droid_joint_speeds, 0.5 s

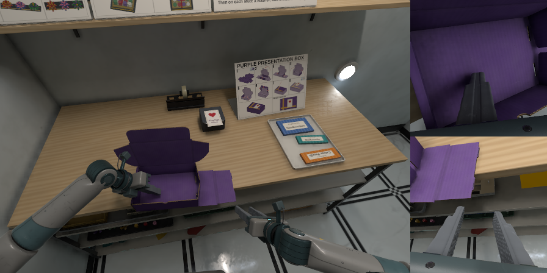R joints -1 49 -59 128 -14 -55 86, 397 -178 816, 64 27 -72, 1 -94 -34, 48. L joints 16 40 -39 111 55 -70 40, 490 161 832, 16 -46 -87, -6 -89 46, 0. Torso joints 854. Base. Camera 130 -6 1576, 65 -5 -76, -7 -100 0

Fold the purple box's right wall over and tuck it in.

[0.18, -0.04, -0.02, -0.05, 0.20, 0.01, -0.06, 0.62, -0.01, -0.02, -0.01, -0.07, -0.01, 0.04, -0.05, 1.00, 0.001, 0.000, 0.000, 0.000]
